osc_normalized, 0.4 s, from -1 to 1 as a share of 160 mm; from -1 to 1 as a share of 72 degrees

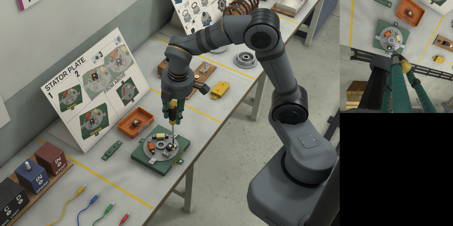R 507 89 211, 8 -2 -100, 94 -33 8, 38. Base. Camera -126 826 1274, 45 -51 -73, -74 -67 1

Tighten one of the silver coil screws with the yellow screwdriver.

[-0.001, -0.009, -0.001, -0.002, -0.006, 0.565, 0.65, 0.000, 0.000, 0.000]
